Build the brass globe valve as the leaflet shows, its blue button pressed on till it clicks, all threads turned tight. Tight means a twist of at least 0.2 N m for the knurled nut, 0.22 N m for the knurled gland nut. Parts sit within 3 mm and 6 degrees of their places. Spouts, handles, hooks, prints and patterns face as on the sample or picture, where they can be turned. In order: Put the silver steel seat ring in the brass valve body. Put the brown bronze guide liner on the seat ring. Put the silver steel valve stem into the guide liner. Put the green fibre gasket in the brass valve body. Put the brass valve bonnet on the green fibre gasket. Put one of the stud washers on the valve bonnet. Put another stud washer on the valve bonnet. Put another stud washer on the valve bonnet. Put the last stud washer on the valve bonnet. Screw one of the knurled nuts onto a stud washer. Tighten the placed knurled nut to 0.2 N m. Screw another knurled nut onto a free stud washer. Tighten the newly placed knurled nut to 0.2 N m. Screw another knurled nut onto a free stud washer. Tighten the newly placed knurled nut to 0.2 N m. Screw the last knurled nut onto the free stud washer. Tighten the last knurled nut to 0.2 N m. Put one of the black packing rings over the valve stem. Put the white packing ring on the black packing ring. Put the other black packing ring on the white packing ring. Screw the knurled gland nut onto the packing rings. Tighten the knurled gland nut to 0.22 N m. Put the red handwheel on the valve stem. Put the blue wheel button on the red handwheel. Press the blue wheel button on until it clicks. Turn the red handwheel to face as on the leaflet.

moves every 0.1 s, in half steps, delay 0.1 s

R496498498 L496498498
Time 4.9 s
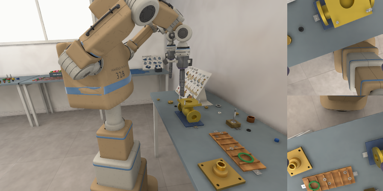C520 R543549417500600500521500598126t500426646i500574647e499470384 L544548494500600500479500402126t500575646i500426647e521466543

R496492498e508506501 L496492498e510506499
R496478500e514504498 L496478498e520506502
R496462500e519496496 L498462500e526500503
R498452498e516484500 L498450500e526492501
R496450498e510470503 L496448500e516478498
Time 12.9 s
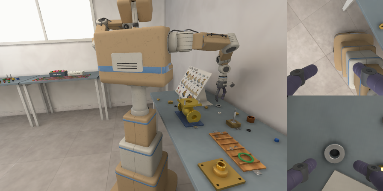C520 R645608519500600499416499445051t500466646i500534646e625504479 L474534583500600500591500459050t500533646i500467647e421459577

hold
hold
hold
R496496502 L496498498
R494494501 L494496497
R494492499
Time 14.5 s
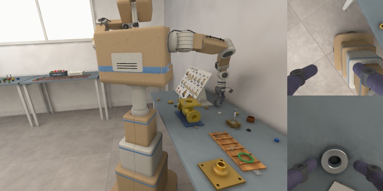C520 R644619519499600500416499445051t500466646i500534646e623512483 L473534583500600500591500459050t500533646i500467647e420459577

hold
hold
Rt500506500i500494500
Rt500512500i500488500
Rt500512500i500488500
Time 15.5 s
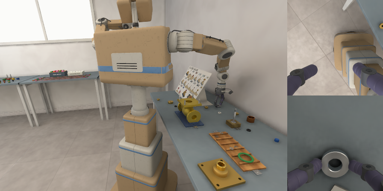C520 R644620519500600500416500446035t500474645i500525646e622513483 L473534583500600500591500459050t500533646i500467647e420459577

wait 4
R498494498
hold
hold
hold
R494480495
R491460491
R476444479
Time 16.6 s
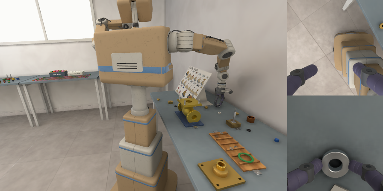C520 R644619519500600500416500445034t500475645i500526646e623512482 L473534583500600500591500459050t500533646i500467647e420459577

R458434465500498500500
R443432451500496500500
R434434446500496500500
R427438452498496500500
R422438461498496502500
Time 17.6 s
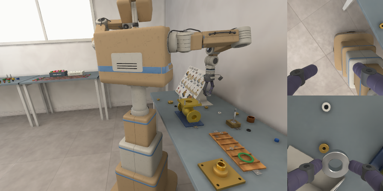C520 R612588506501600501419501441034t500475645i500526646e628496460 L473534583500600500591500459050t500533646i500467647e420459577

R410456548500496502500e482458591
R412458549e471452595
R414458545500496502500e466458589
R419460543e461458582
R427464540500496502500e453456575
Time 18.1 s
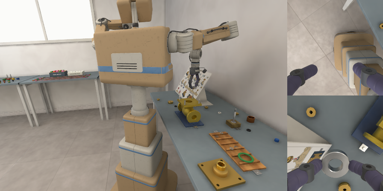C520 R590578518500600501421501438034t500475645i500526646e623486483 L473534583500600500591500459050t500533646i500467647e420459577

R447472528e464470552
R466480518e476484532
R483490508
hold
hold
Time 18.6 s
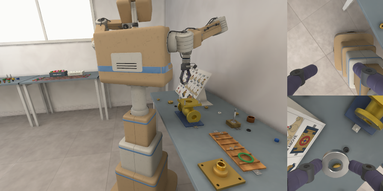C520 R578572526500600500422500437034t500475645i500526646e615479495 L473534583500600500591500459050t500533646i500467647e420459577

hold
hold
hold
R498498496
R500500496
hold
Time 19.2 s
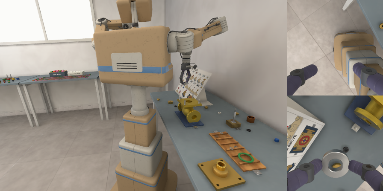C520 R577572525499600501422500437034t500475645i500526646e615479495 L473534583500600500591500459050t500533646i500467647e420459577

hold
hold
B497498500
B489493500
B477487501
B465480501
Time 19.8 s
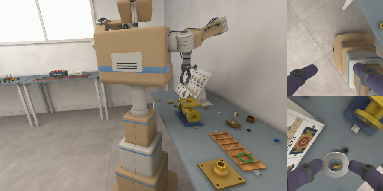C520 R578572524500600500422500437034t500475645i500526646e615479492 L473535582500600499591500459050t500533646i500467647e420459575

B456475501
B451471501
B448470501
B448470501
B453473501
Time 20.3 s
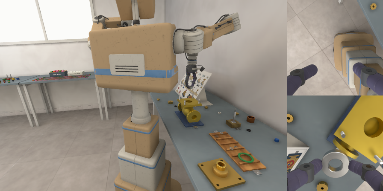C520 R580572500500600501423500437034t500475645i500526646e618479466 L475534557500600500591500459050t500533646i500467647e423459548

B461477501
B472483500
B484490500
hold
hold
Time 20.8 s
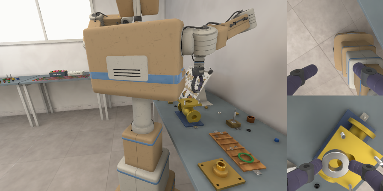C520 R583572476499600501423500437034t500475645i500526646e620479446 L478534533500600500591500459050t500533646i500467647e425460527

hold
hold
hold
hold
hold
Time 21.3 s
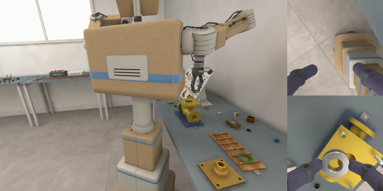C520 R583572476500600501423500437034t500475645i500526646e621479446 L478534533500600500591500459050t500533646i500467647e425459527

hold
R486502500
R473508503
R459512505500498500500
R453514507500496498500
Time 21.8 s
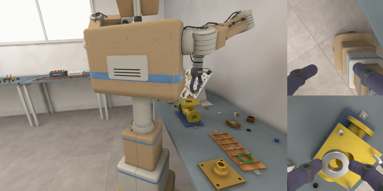C520 R581573476499600500423500437034t500475645i500526646e619480448 L478534533500600500591500460050t500533646i500467647e425459527

R459514505
R472508503
R486502500
hold
hold
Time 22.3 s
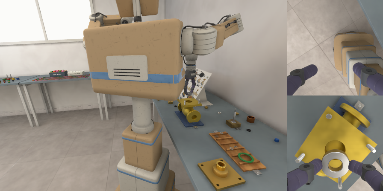C520 R572577478501600500424501435034t500475645i500526646e613482457 L478534534500600500591500459050t500533646i500467647e425459527

hold
hold
hold
R500512498
R500528498498500502500
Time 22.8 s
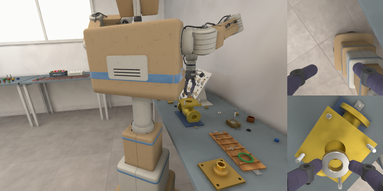C520 R572577478500600500424501435034t500475645i500526646e613482456 L478534533500600500591500459050t500533646i500467647e425459527

R500540498
R500542498
R500534496
R500522496
R498512498
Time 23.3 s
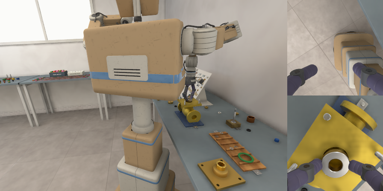C520 R572587478499600499424499435034t500475645i500526646e613490458 L478534533500600500591500459050t500533646i500467647e425459527

R498506498
R498502498
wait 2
Rt500519494i500470488
Rt500507498i500489497
Rt500499500i500501500
Rt500497500i500503500
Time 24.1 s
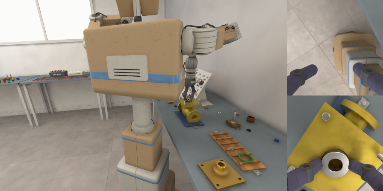C520 R572589478499600499424499435035t500474645i500526646e613492459 L478534533500600500591500459050t500533646i500467647e425459527

Rt500496500i500504500
hold
hold
hold
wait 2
R500482498
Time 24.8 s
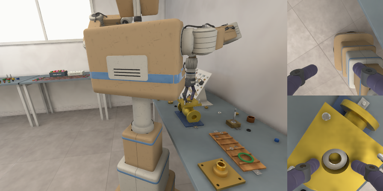C520 R572589478499600499424499435044t500470645i500530646e613492459 L478534533500600500591500459050t500533646i500467647e425459527

R502462496e505468491
R509440495t500499500i500501500e508452481
R521430492t500496500i500503500e516448468
R544444489498508500500t500496501
R566468485498518500500
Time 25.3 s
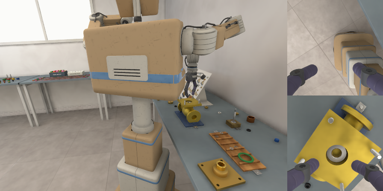C520 R575578478499600500424499435046t500469645i500531646e615483454 L478534533500600500591500459050t500533646i500467647e425459527

R585496481500526500500
R595518478500530500500
R595530478500530500500
R593532478500532498500
R593534478500532498500e522522448
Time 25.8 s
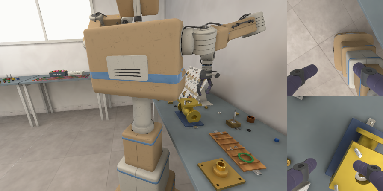C520 R597578474498600499411498454051t500466646i500533646e627485436 L478534533500600500591500460050t500533646i500467647e425459527

R591534480500532498500
R593532480500532498500
R595532478500532498500
R595532478500532498500
R593532478500532496500
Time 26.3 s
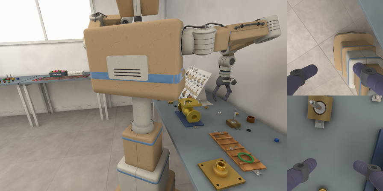C520 R622588468498600499402498482051t500466646i500533646e632491423 L478534533500600500591500459050t500533646i500467647e425459527

R593532478500532496500
R591532480500532498500
R593532480500532498500
R593532482500532498500
R586528484502530496500e495536524
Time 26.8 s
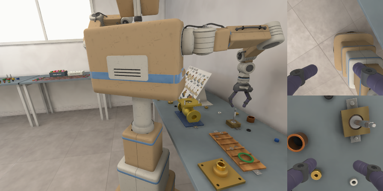C520 R648597463498600499401499512051t500466646i500533646e633498420 L478534533500600500591500459050t500533646i500467647e425459527

R574526484502526496500e493540527
R556520486500520498500
R535510494500512498500
R514502498500506498500
hold
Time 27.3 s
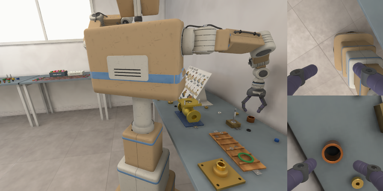C520 R665604459499600500405499531051t500466646i500533646e631506427 L478534533500600500591500459050t500533646i500467647e425459527

hold
hold
hold
hold
R494494499
hold
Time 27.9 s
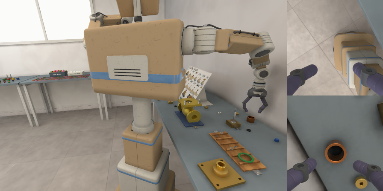C520 R667605459499600500406500533051t500466646i500533646e631506427 L478534533500600500591500459050t500533646i500467647e425459527

hold
hold
R496514498
R494532497
R496546500500500498500
R496548500
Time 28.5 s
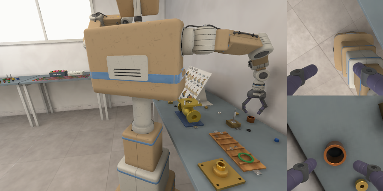C520 R666608459499600500406499533051t500466646i500533646e630508429 L478534533500600500591500459050t500533646i500467647e425459527

R494538499
R496522498
hold
R496500498
hold
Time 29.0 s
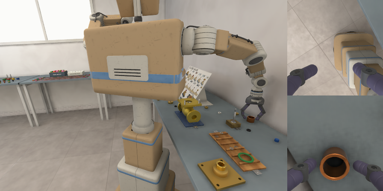C520 R666617459500600500406500533051t500466646i500533646e628515432 L478534533500600500591500459050t500533646i500467647e425459527

Rt500506500i500495501
Rt500512500i500489501
Rt500512500i500488501
Rt500504499i500494499
Rt500512495i500481493
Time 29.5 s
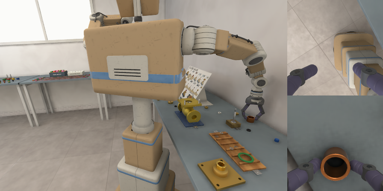C520 R666617459500600500406500533038t500473647i500528647e628515432 L478534533500600500591500459050t500533646i500467647e425459527

Rt500522491i500468485
Rt500526489i500464482
Rt500528489i500462482
Rt500528488
hold
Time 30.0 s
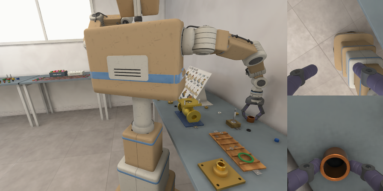C520 R666617459500600500406500533034t500475646i500525646e628516432 L478534533500600500591500459050t500533646i500467647e425459527

hold
hold
hold
R496494498
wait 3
R490478499
R482464502
R459458507
R434460517500498500500
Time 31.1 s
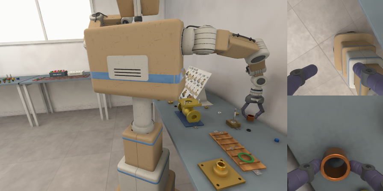C520 R665614460500600500406500533034t500475645i500525646e629512429 L478534533500600500591500459050t500533646i500467647e425459527

R415458523
R407460524500498502500
R405460526500496502500
R405460526e501480510
R404460528500496502500
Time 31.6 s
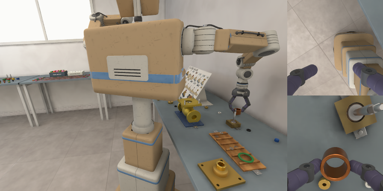C520 R644604466501600500405501531034t500475645i500525646e632505421 L478534533500600500591500460050t500533646i500467647e425459527

R400460527
R405462526500498502500 L496498498
R404460528500498502500
R407462526500496502500
R417466523
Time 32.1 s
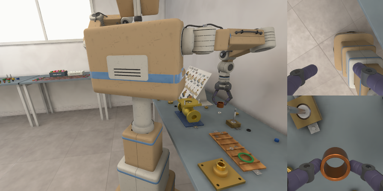C520 R622596472501600500404500529034t500475645i500525646e631501427 L478534533500600500591500459050t500533646i500467647e425459527

R440474515e487486541 Le506502501
R461482510e491482529
R479490504500498500500e492488519
hold
hold
